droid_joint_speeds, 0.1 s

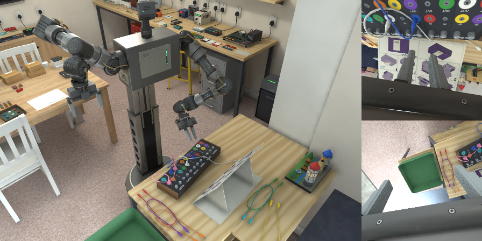R joints -4 135 8 109 -74 42 121, 372 -513 1387, 0 0 -100, 0 100 0, 110. L joints 54 17 -114 114 18 -92 93, 445 37 968, 71 -5 -71, 7 100 -1, 24. Torso joints 927. Base. Camera 1447 -766 2115, -64 46 -62, 59 81 -2

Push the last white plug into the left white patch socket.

[0.00, -0.01, -0.02, -0.02, 0.00, 0.00, -0.03, 0.00, -0.09, 0.21, 0.34, -0.12, -0.26, 0.20, -0.74, 0.67, 0.000, 0.000, 0.000, 0.00]
